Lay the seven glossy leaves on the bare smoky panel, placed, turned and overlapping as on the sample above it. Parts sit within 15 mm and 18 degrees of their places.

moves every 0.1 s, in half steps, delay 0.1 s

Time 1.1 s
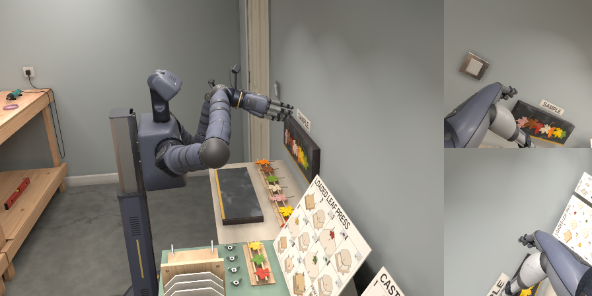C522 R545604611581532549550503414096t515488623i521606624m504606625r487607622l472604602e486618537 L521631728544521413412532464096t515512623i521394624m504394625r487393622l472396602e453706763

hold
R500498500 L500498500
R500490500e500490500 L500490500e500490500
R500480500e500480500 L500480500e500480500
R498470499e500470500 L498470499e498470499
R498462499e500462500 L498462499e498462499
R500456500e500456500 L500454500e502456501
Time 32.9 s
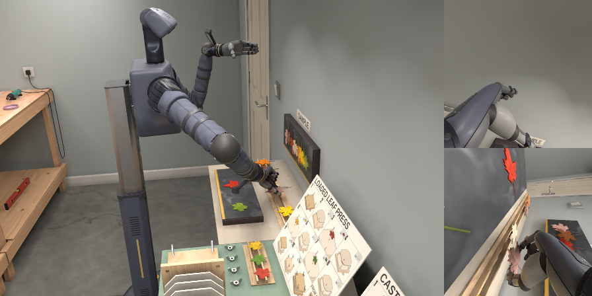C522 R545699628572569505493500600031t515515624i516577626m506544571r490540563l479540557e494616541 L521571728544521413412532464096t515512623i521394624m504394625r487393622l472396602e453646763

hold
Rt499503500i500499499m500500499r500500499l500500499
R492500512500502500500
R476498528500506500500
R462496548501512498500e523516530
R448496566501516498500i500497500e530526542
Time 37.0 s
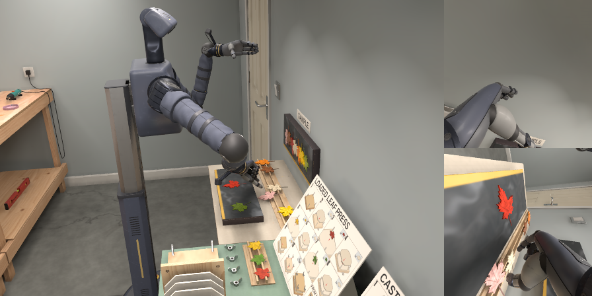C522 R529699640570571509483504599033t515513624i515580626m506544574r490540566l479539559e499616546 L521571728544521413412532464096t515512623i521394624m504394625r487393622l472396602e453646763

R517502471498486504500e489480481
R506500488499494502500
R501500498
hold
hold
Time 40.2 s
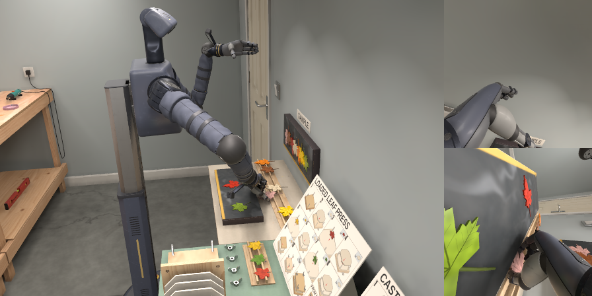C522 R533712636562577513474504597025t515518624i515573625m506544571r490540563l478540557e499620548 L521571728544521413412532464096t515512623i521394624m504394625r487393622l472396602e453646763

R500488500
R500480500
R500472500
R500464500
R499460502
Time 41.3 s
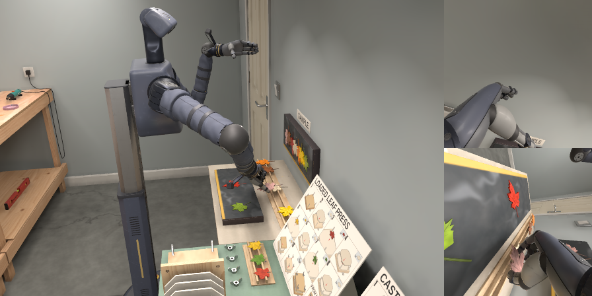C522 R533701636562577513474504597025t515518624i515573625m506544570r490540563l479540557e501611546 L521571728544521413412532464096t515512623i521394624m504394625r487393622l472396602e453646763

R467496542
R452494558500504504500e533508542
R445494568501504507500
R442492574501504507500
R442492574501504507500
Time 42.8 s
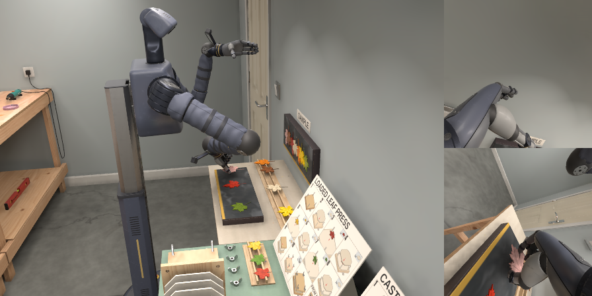C522 R494700684550586509484499599025t515518624i515573625m506544570r490540563l479540557e513632591 L521571728544521413412532464096t515512623i521394624m504394625r487393622l472396602e453646763

R496518503
hold
hold
Rt500503500i500497500
Rt500501500i500499500
Rt500499500i500501500
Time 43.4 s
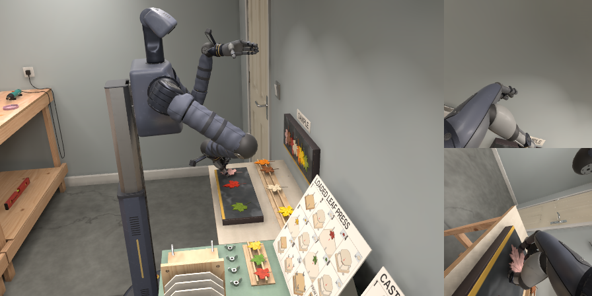C522 R492704686550586508485499599025t515518624i514573625m506544570r490540563l479540557e511635592 L521571728544521413412532464096t515512623i521394624m504394625r487393622l472396602e453646763

Rt500498500i500502500
Rt500496500i500503500
Rt500495500i500504500
Rt500495500i500506500m500500502r500500501l500500501
Rt500498500m500500503r500500502l500500502
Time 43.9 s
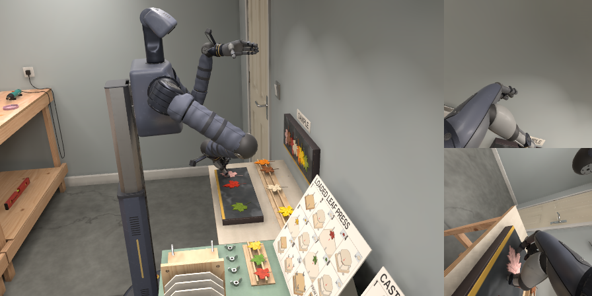C522 R492704686550586508485499599033t515513624i514578625m506544571r490540563l479540557e511635592 L521571728544521413412532464096t515512623i521394624m504394625r487393622l472396602e453646763

Rm500500503
Rm500500502r500500502
Rl500499501
hold
R500498500
R500488500
R502474501
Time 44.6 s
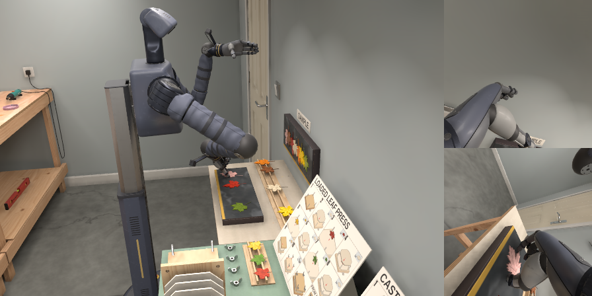C522 R492703686550586508485499599035t515512624i514581625m506544574r490540566l479539559e512635592 L521571728544521413412532464096t515512623i521394624m504394625r487393622l472396602e453646763

R510462507501500498500e516474508
R520458517501500494500
R543474535502500487500
R563494553502500483500
R572500562503500481500e508490547
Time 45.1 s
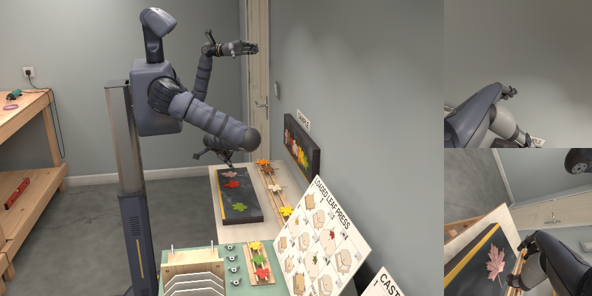C522 R500696691556582509485499599035t515512624i514581625m506544574r490540566l479539559e515630595 L521571728544521413412532464096t515512623i521394624m504394625r487393622l472396602e453646763

R574502563503500481500e505492547
R573504560503500481500e499498545
R573504560505500482500e497500546
R572502562506500480500e493502548
R572502562504500479500e490504549
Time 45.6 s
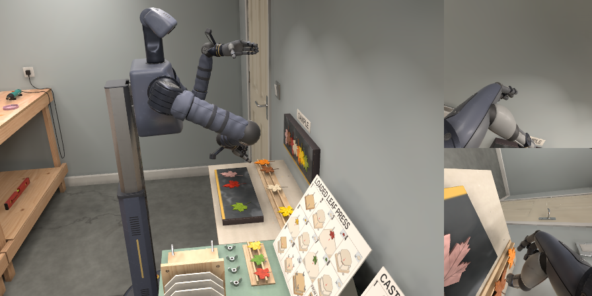C522 R523696710571570511485499599035t515512624i514581625m506544574r490540566l479539559e515629611 L521571728544521413412532464096t515512623i521394624m504394625r487393622l472396602e453646763

R569504558503500481500e488506550
R566504554505500482500e480516544
R553502545503500486500e474528529
R536502530501500489500e476530517
R518502514
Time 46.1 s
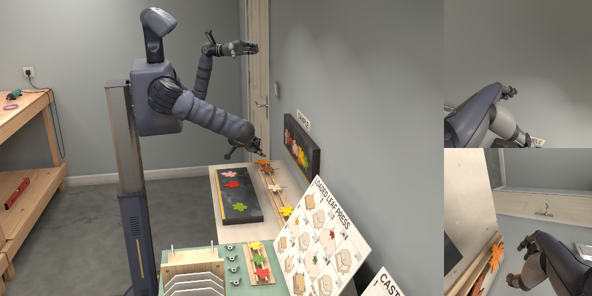C522 R538696723580559512485499599035t515512624i514581625m506544574r490540566l479539559e511632621 L521571728544521413412532464096t515512623i521394624m504394625r487393622l472396602e453646763

hold
hold
hold
R501520498501502507500i501500500e488518496
R504540497499502515500e480530499
R505542496499502520500e482526500
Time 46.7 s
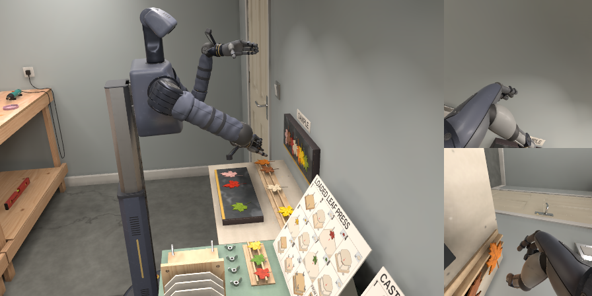C522 R540698724580559512486499599035t515512624i515581625m506544574r490540566l479539559e508635622 L521571728544521413412532464096t515512623i521394624m504394625r487393622l472396602e453646763

R503532499499500520500e486516502
R502526501e487516504
R498520499498500504500e486518502
R489512499500502500500e485520499
R483506498e484520496
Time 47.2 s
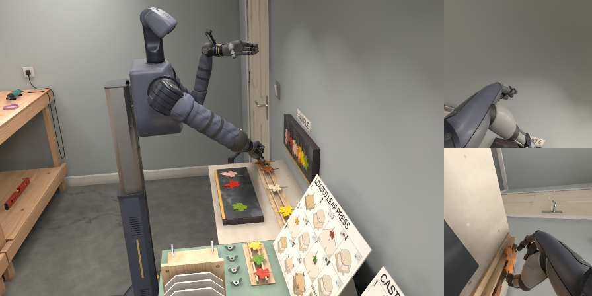C522 R540708724572569510487499599035t514512624i515581625m506544574r490540566l479539559e503642622 L521571728544521413412532464096t515512623i521394624m504394625r487393622l472396602e453646763

R477506497500502500500t502501500e483522494
R479504498500504500500t504501500e483520494
R489502499e486516497
R502502501t501500500e489510499
R505506498e495506502
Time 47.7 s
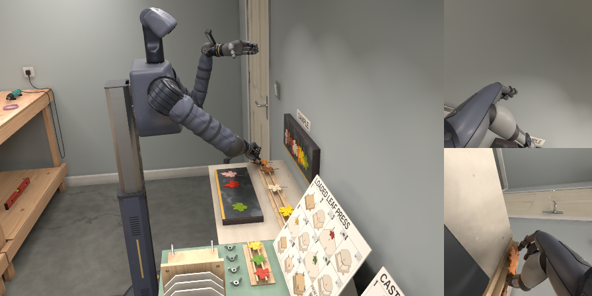C522 R536709724572569509489498599034t515513624i515581625m506544574r490540566l479539559e499646621 L521571728544521413412532464096t515512623i521394624m504394625r487393622l472396602e453646763

R503504499e496504503
hold
R500500500
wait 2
Rt500505500i500495500
hold
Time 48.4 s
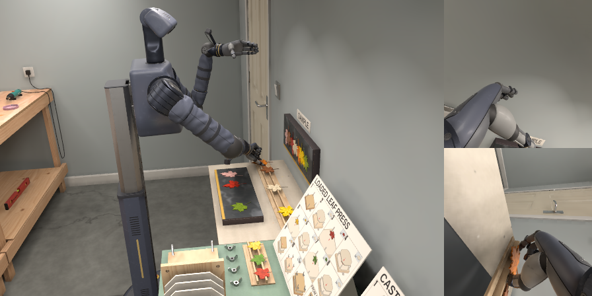C522 R537709724572569509489498599034t515513624i515581625m506544574r490540566l479539559e499647621 L521571728544521413412532464096t515512623i521394624m504394625r487393622l472396602e453646763

R500500500i500495500
Rt500501500i500499500
Rt500502500i500497500m500500499r500500499l500501499
Rt500503500m500500498r500500498l500501498
Rm500500497
Rr500501498
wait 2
R500496500
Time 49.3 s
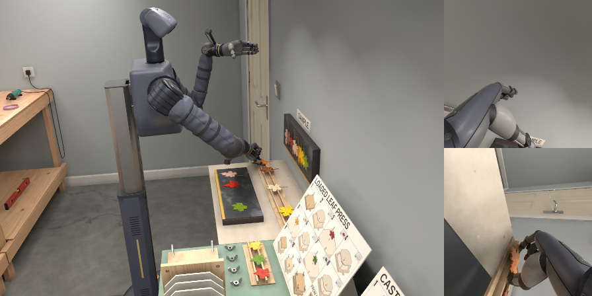C522 R537709724572569509489498599030t515516624i515578626m506544571r490541563l478540557e499647621 L521571728544521413412532464096t515512623i521394624m504394625r487393622l472396602e453646763

R500488500
R500480500
R500472500
R500466500
R500462500
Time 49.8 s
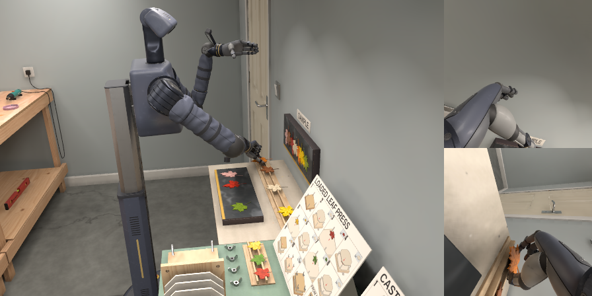C522 R537705724572569509489498599030t515516625i515578626m506544571r490541563l478540557e501645620 L521571728544521413412532464096t515512623i521394624m504394625r487393622l472396602e453646763

R501470498
R500486500
hold
hold
hold
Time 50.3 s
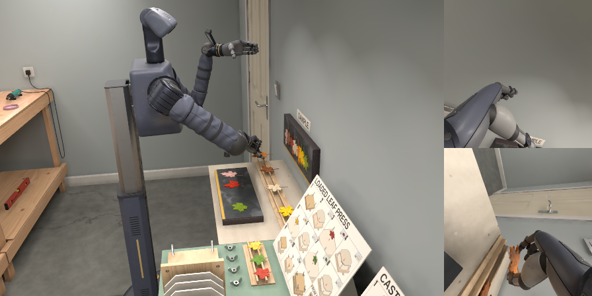C522 R537700724572569509489498599030t515516625i515578626m506544571r490541563l478540557e503643619 L521571728544521413412532464096t515512623i521394624m504394625r487393622l472396602e453646763

R489498474500498500500
R478498446500496500500
R471498420501492498500
R465496406499490497500e509500399
R463498398499490497500e505496395
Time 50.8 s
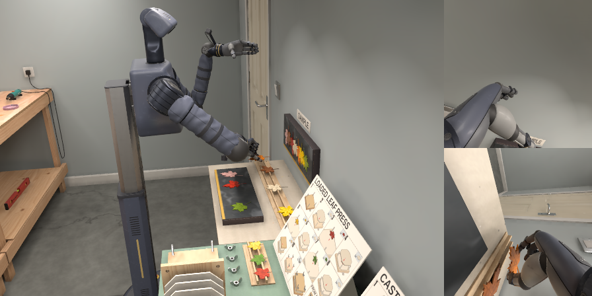C522 R532699711572568512485498599030t515516625i515578626m506544571r490541563l478540557e504645607 L521571728544521412412532464096t515512623i521394624m504394625r487393622l472396602e453646763

R462498399501490498500e494494393
R459498400501490498500e487492394
R460496398499492497500
R461498397499492497500
R463496398501490498500
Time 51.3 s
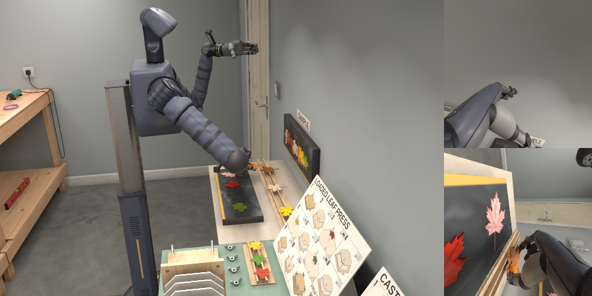C522 R520698681572566520475499597030t515516625i515578626m506544571r490541563l478540557e500642572 L521571728544521412412532464096t515512623i521394624m504394625r487393622l472396602e453646763

R462498399501490498500
R462498399499490497500
R460498398499490497500
R462498399499490497500e446454409
R463498402501492498500e439450417
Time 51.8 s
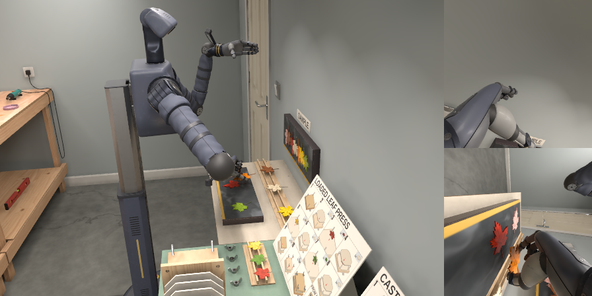C522 R509697653571565527466499594030t515516625i515578626m506544571r490541563l478540557e487632544 L521571728544521412412532464096t515512623i521394624m504394625r487393622l472396602e454646763

R465502406500492500500e430454426
R471518422498492499500e432472445
R477532443e442492468
R487536469500498500500e459508488
R496534487e474516498
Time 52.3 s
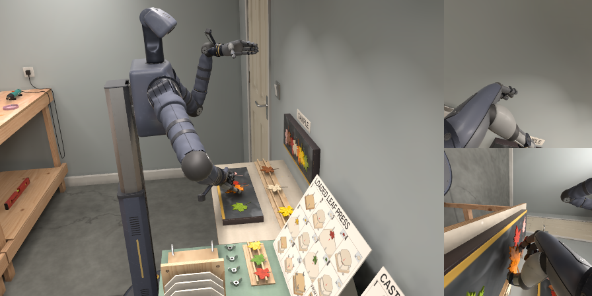C522 R501702635570564531460499592030t515516625i515578626m506544571r490541563l478540557e470626532 L521571728544521413412532464096t515512623i521394624m504394625r487393622l472396602e453646763

R499522497e487514503
Re497506501
hold
hold
hold
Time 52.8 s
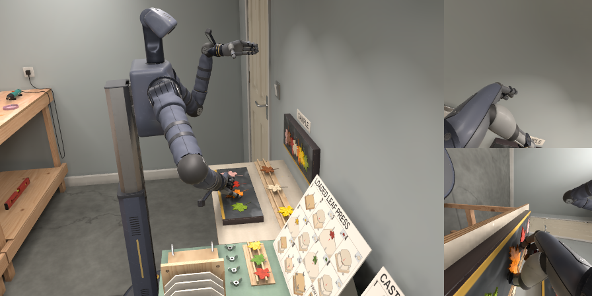C522 R501705634570564531460499592030t515516625i515578626m506544571r490541563l478540557e469628532 L521571728544521413412532464096t515512623i521394624m504394625r487393622l472396602e454646763

hold
Rt500501500i500498500
Rt499500500i500499500
Rt500498500i500502500
Rt500497500i500503500
Rt500496500i500505500
Rt500495500i500505500m500500501r500500501l500500501
Rm500500502r500500502
Rm500500503
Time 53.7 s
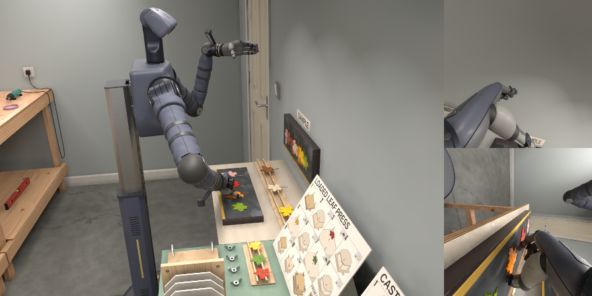C522 R501705634570565531461499592038t514511625i515583626m506543571r490541564l478540558e469628532 L521571728544521413412532464096t515512623i521394624m504394625r487393622l472396602e454646763

Rl500500501
R500498500r500499501
R500492500
R500482500l501499501
R506468496
R514458491501502498500
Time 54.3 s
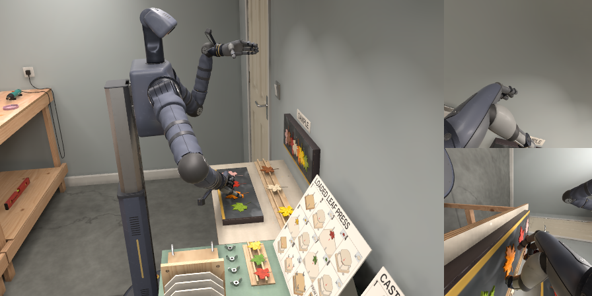C522 R501703634570564531461499592040t515509625i515584626m506544574r491540566l478539559e470627532 L521571728544521413412532464096t515512623i521394624m504394625r487393622l472396602e454646763

R533464479501504498500
R559482463501506498500
R577496452502508496500
R580502449502510496500
R578502448500510496500
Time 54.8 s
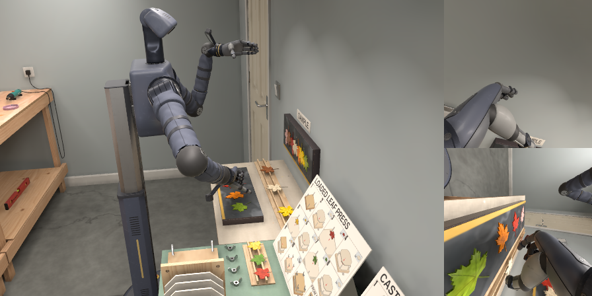C522 R514696627573563528465499594040t515509625i515584626m506544574r491540566l479539560e468620528 L521571728544521413412532464096t515512623i521394624m504394625r487393622l472396602e454646763

R580500449500510496500
R581500447500512496500
R581500447502512496500e474534511
R580500449502510496500
R577502452500510496500
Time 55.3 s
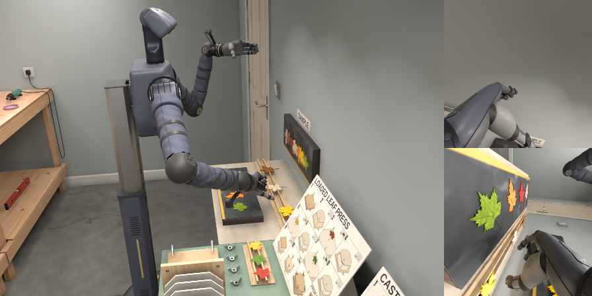C522 R538696611577560521475499597040t515509625i515584626m506544574r491540566l479539560e459629529 L521571728544521413412532464096t515512623i521394624m504394625r487393622l472396602e453646763

R567500458500508496500
R550500467502506496500
R531500480501504498500
R513498493
R503498499
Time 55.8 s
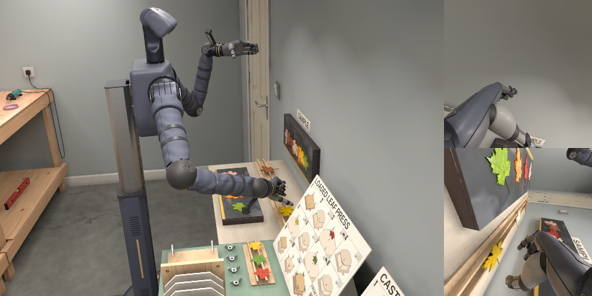C522 R552697602580558517480499598040t515509625i515584626m506544574r491540566l479539560e460632532 L521571728544521413412532464096t515512623i521394624m504394625r487393622l472396602e453646763

hold
hold
R500520500497504510500t500501500i500499500
R499540502494504520500t500502500i500498500m500500499r499500499l500501499
R502542501494502524500t500501500i500499500m500500501r499500500l500501500
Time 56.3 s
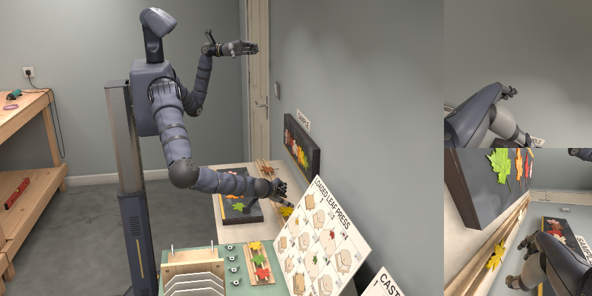C522 R552701602576564514482499598039t515510625i515583626m506544574r490540566l479539560e464631532 L521571728544521413412532464096t515512623i521394624m504394625r487393622l472396602e453646763

R502536501496500525500t500503500i500498500m500500499r500500499l500500499
R501524498497500514500m500500501r500500501l500500501
R498516499i500497500m500500499r500501500l500500499
R496508500499500502500i500499500m500500501r500500501l500500501
R496504500
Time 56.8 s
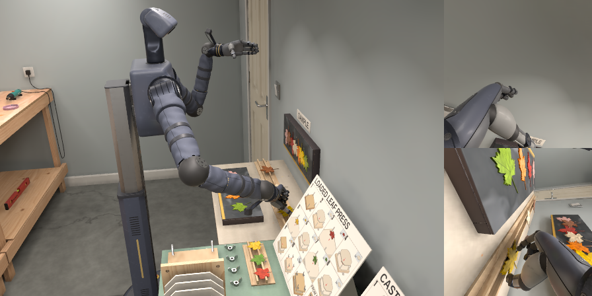C522 R552707602568572513482500598035t515512625i515581626m506544574r490540566l478539559e469631534 L521571728544521413412532464096t515512623i521394624m504394625r487393622l472396602e453646763

R496500500500502500500
R491500500500504500500
R489500499500504500500i500501500
R487500500
R487500500500504500500t501500500
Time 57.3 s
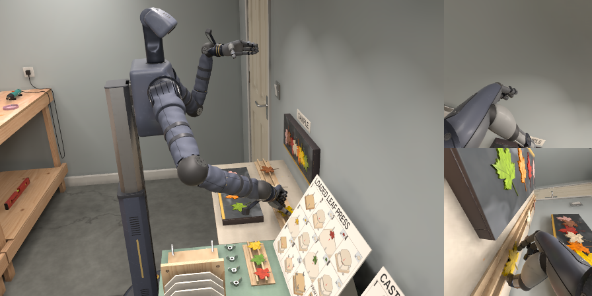C522 R550708602568573511485500599035t514512625i515581626m506544574r490540566l478539560e468630533 L521571728544521413412532464096t515512623i521394624m504394625r487393622l472396602e453646763

R487500498
R489500499500504500500
R489500499
R496500500500502500500
R504502502
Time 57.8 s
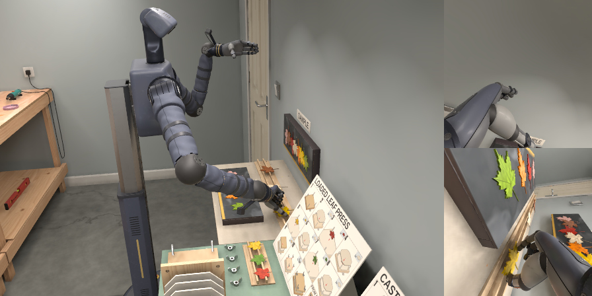C522 R547708601568573509488500599035t515512625i515581626m506544574r490540566l478539560e467628531 L521571728544521413412532464096t515512623i521394624m504394625r487393622l472396602e453646763

R506504501
R502506501
R500506500
R500506500
hold
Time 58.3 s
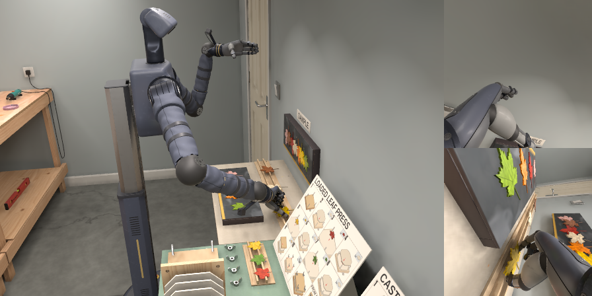C522 R547709601568573509488500599035t515512625i515581626m506544574r490540566l478539560e467629532 L521571728544521413412532464096t515512623i521394624m504394625r487393622l472396602e453646763

hold
hold
Rt500505500i500495500
hold
Ri500495500
Rt500502500m500500499l501500499
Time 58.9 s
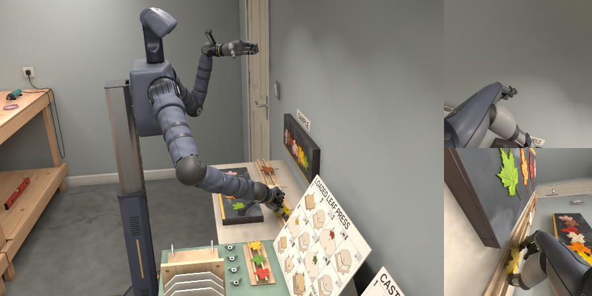C522 R547709601568573508488500599031t515515625i515579626m506544574r490540566l478539560e467630532 L521571728544521413412532464096t515512623i521394624m504394625r487393622l472396602e453646763

Rm500500498r500500498l501500498
Rm500500497
Rr500500497l500500498
Rm500500498r500501498
R500496500
R500490500
R500480500t501504499i501497499l500500499
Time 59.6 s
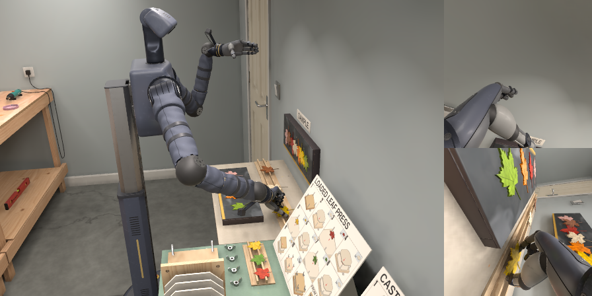C522 R547709601568573508488500599031t515514625i514578626m506544571r490541563l479539557e467629532 L521571728544521413412532464096t515512623i521394624m504394625r487393622l472396602e453646763

R500472500t501505499i501497499
R500464500
R499462502t500503500i500497500
R500470500
hold
